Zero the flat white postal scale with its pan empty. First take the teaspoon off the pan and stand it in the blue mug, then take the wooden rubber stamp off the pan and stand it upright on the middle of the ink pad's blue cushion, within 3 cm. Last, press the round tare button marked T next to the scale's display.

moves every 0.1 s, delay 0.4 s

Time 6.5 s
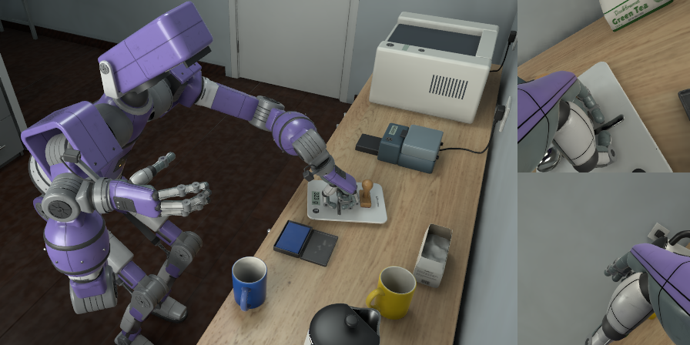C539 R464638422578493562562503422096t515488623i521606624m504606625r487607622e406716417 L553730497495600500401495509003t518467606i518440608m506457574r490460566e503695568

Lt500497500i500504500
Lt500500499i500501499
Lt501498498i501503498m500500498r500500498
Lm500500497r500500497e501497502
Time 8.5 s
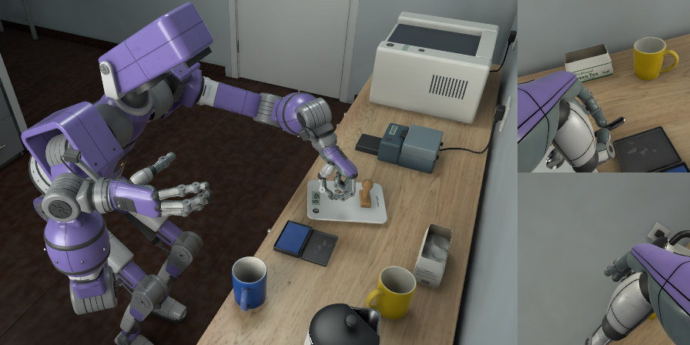C539 R464638422578493562562503422096t515488623i521606624m504606625r487607622e406716416 L543700471477591464408492538000t517464606i519446608m506456563r490458557e507689561

L467484463487508504500
L464487465487508504500e494509483
L461489467487508504500
L459491471487508504500
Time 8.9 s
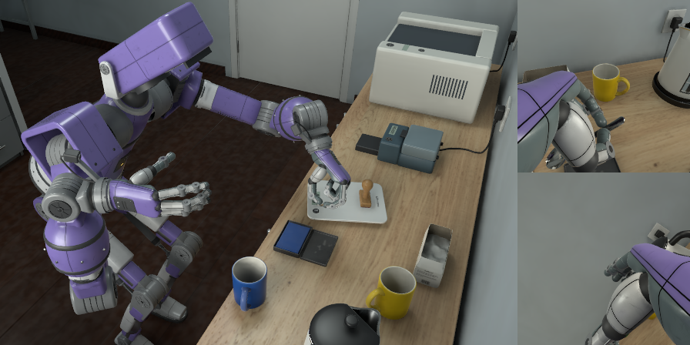C539 R464638421578493562562503422096t515488623i521606624m504606625r487607622e406716416 L532690453467581451414495550000t517464606i519446608m506455563r490457556e506690550

L455493472487508504500
L455495475487508504500
L454496476488508504500e489513490
L454496477488508504500e496503496
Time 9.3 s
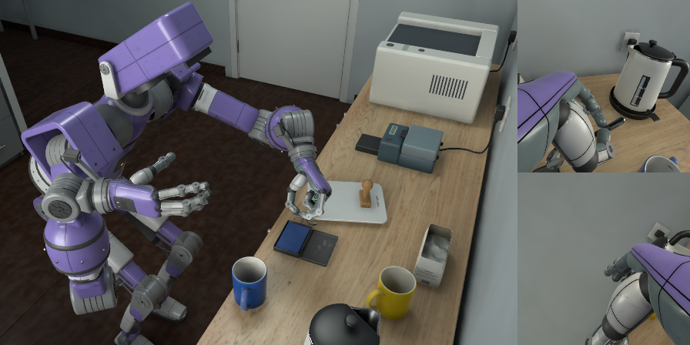C539 R464638422578493562562503422096t515488623i521606624m504606625r487607622e406716416 L515685438456569442420500561000t517464606i519446608m506455563r490457556e503695543

L457497479489507504500e498501496
L463498482490506503500e494506492
L473498486493504503500
L481498490495503502500
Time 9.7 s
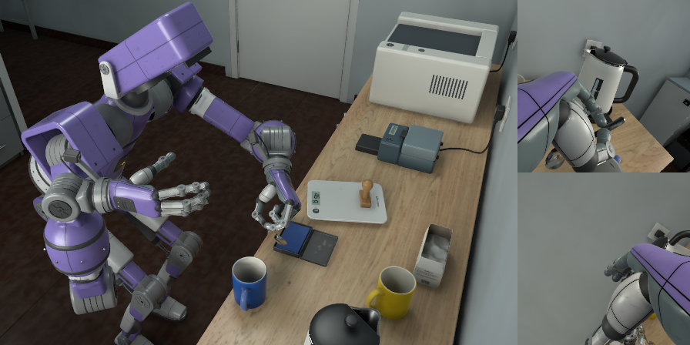C539 R464638421578493562562503422096t515488623i521606624m504606625r487607622e406716417 L495682427446555437428508569000t517464606i519446607m506455563r490457556e498700538

L490499495497502501500
hold
hold
hold
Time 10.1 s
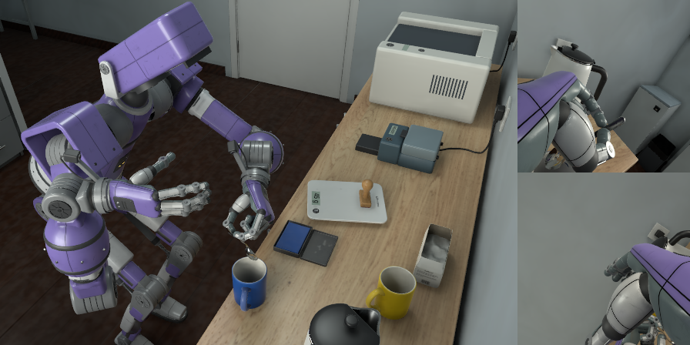C539 R464638421578493562562503422096t515488623i521606624m504606625r487607622e406716417 L482681421439546435432513572000t517464606i519446607m506455563r490457556e496703534

L499511500
L498522499
L500532499
L503537499
L509536501
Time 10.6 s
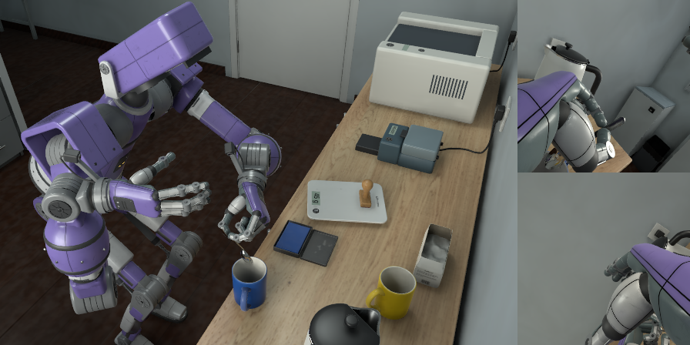C539 R464638421578493562562503422096t515488623i521606624m504606625r487607622e406716417 L481681420439545435433514573000t517464606i519446607m506455563r490457556e495704534

L512531502
L511523501
L506517500
L503512500
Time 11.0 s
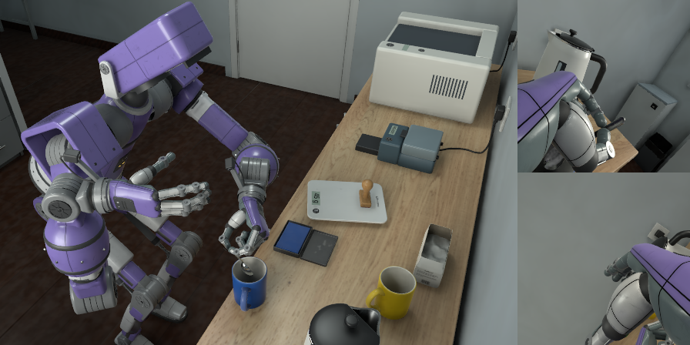C539 R464638421578493562562503422096t515488623i521606624m504606625r487607622e406716417 L482695420439545435433514573000t517464606i519446607m506455563r490457556e491710538

L501510501t501497498i500503498
Lt500499499i500501499
L500500500t500501500i500499500
Lt500501500i500498500
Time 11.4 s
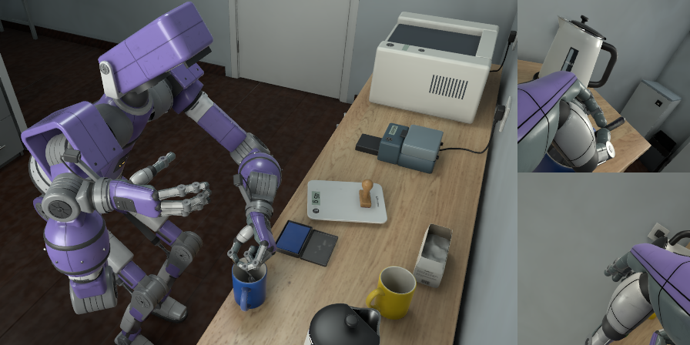C539 R464638421578493562562503422096t515488623i521606624m504606625r487607622e406716417 L485704420439545435433514573000t517464606i519446607m506455563r490457556e490712540

Lt500502500i500497500
Lt500503500i500496500m500500501
Lt500505500i499493501m500501505r500502505
Lt500501500i499496501m500500506r500503506
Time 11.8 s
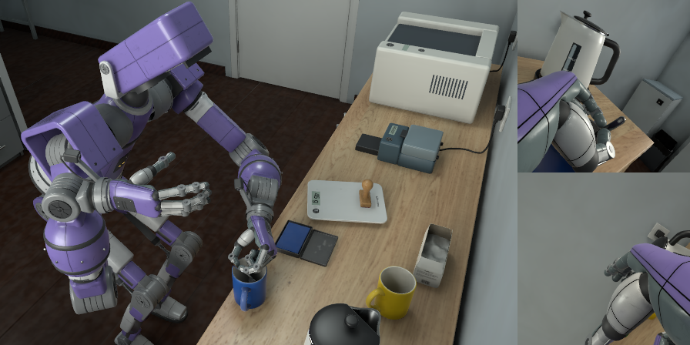C539 R464638421578493562562503422096t515488623i521606624m504606625r487607622e406716417 L486706421439545435433514573000t518465606i519446607m506455563r490457556e490712541

L502493503t500504500i499493500m500500506r500502507e505495503
L506485506t500507500i499491500m500500506r500500505
L509476509i499492500m500501505r500500504
L510472511t499505500
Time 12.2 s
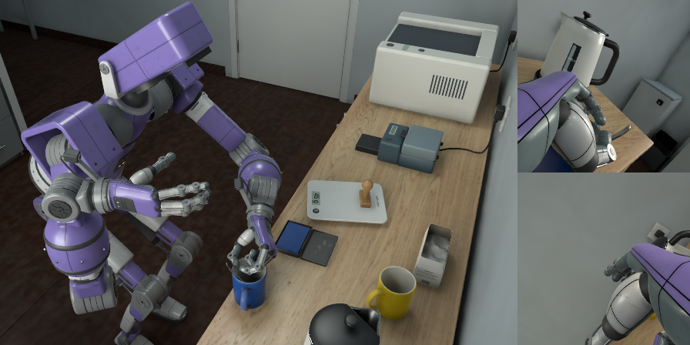C539 R464638421578493562562503422096t515488623i521606624m504606625r487607622e406716417 L486706421439545435433514573005t518469606i519440608m506456566r490459558e490712541

L509474510m500500502
L507482507
L504489504
hold
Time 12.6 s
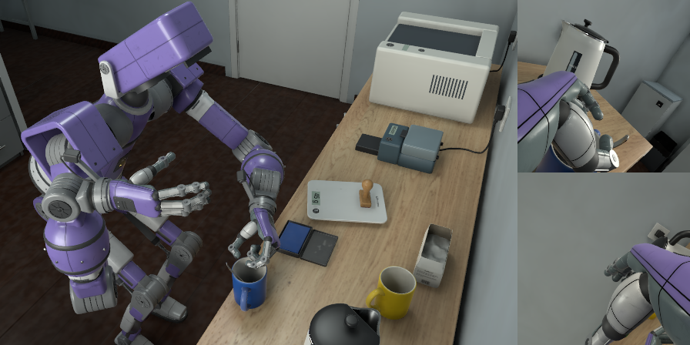C539 R464638421578493562562503422096t515488623i521606624m504606625r487607622e406716417 L488698423439545435433514573016t517475606i517431608m506457573r490460565e494708543

hold
hold
Li500499501
Lt501504507i499494509m499500508
